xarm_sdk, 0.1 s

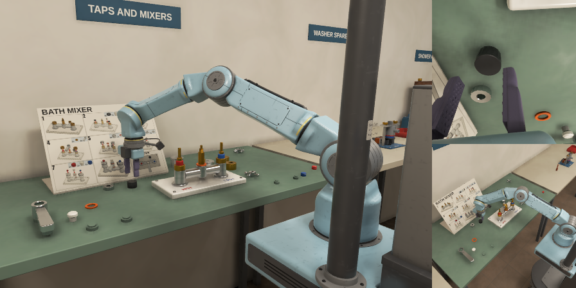R 672 289 56, 0 0 -100, -99 -17 0, 47. Base. Camera -388 698 397, 80 -56 -21, -57 -82 1
arm.set_servo_cartesian([672.1, 288.9, 55.9, 179.8, 0.0, -80.3])
arm.set_gripper_position(552)
base.move(0.0, 0.0, 0.0)

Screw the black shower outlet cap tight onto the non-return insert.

arm.set_servo_cartesian([673.7, 291.6, 34.9, 179.9, 0.0, -80.4])
base.move(0.0, -0.2, 0.0)
